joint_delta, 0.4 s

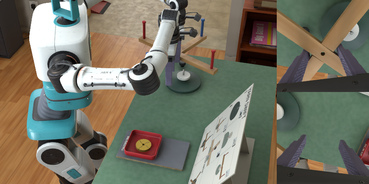R joints 105 32 -86 98 -76 100 -96, 448 -120 172, 1 1 -100, -28 -96 -1, 80. L joints 105 24 -102 81 -75 87 51, 518 118 103, -1 0 -100, -7 -100 0, 67. Torso joints 337. Base. Camera 196 -1440 1183, 7 77 -63, 99 -12 -3

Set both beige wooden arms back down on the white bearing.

R510656542628535552369500 L477374506379498495465490 B500500500
